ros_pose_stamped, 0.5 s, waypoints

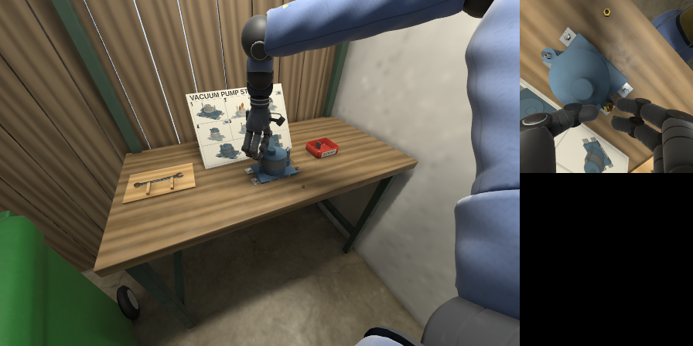R 701 -147 99, 0 1 -100, -75 66 1, 21, tips 0 -22 158, 15 23 160, -15 18 159. Base. Head -13 39. Camera 139 -24 474, 76 -17 -63, -22 -98 0
pose: {position: {x: 0.7010, y: -0.1474, z: 0.0990}, orientation: {x: -0.412, y: 0.911, z: 0.005, w: 0.004}}
gripper: {position: 0.0205}
thumb: {thumb_x: 0.0000, thumb_y: -0.0225, thumb_z: 0.1584}
index: {index_x: 0.0152, index_y: 0.0231, index_z: 0.1604}
middle: {middle_x: -0.0152, middle_y: 0.0181, middle_z: 0.1588}
base: {forward: 0.0000, left: 0.0000, turn_left: 0.000}
head: {pan: -0.223, tilt: 0.680}

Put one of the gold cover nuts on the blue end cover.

pose: {position: {x: 0.7010, y: -0.1474, z: 0.0991}, orientation: {x: -0.412, y: 0.911, z: 0.005, w: 0.004}}
gripper: {position: 0.0314}
thumb: {thumb_x: 0.0000, thumb_y: -0.0278, thumb_z: 0.1591}
index: {index_x: 0.0152, index_y: 0.0270, index_z: 0.1602}
middle: {middle_x: -0.0152, middle_y: 0.0261, middle_z: 0.1603}
base: {forward: 0.0005, left: -0.0001, turn_left: 0.000}
